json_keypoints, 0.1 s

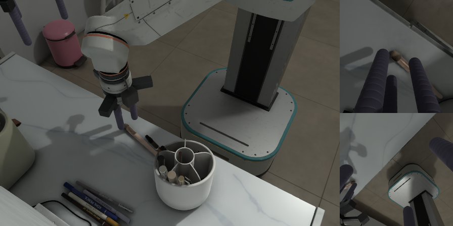R 619 -381 229, 0 0 -100, 0 -100 0, 116. L 636 -138 43, 0 0 -100, -72 69 0, 34. Camera 952 207 642, -51 -34 -79, -53 85 -1
{"right": {"points": [618.9, -381.4, 348.6, 618.7, -313.2, 228.7, 618.6, -449.2, 228.5]}, "left": {"points": [636.4, -138.0, 162.9, 617.1, -119.0, 42.9, 655.7, -156.1, 42.8]}}

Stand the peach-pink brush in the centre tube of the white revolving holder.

{"right": {"points": [618.7, -381.2, 348.7, 618.6, -313.2, 228.7, 618.5, -449.2, 228.7]}, "left": {"points": [636.6, -137.8, 157.8, 617.3, -118.9, 37.8, 655.9, -156.0, 37.7]}}
